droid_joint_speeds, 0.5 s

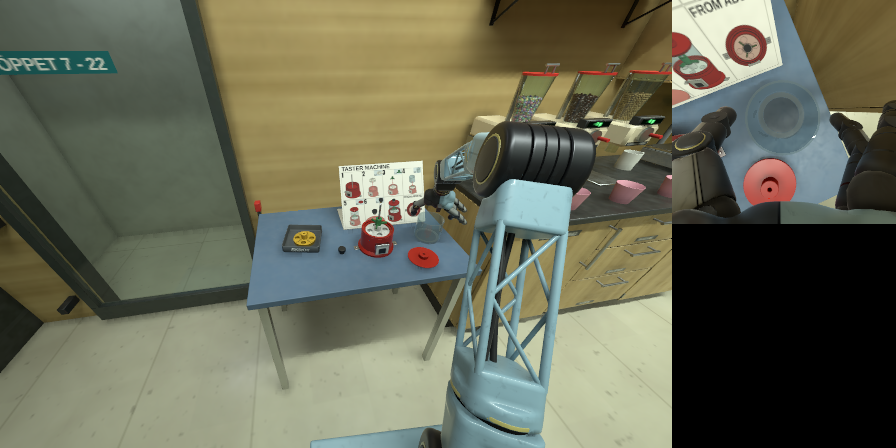R joints 24 34 6 85 -9 34 97, 867 -310 125, 41 -19 -89, -36 -93 3, 131, tips 0 -78 176, 30 125 157, 0 76 179, -30 124 157. Torso joints 313. Base. Head -6 35. Camera 28 195 701, 81 -8 -58, -10 -100 0

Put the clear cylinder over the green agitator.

[-0.02, 0.04, -0.02, 0.05, 0.00, -0.09, 0.01, 0.14, 0.000, 0.000, 0.000, 0.000, 0.000, 0.000, 0.000, 0.000, 0.000, 0.000, 0.000, 0.000, 0.000, 0.000, 0.000, 0.000, 0.00, 0.00]
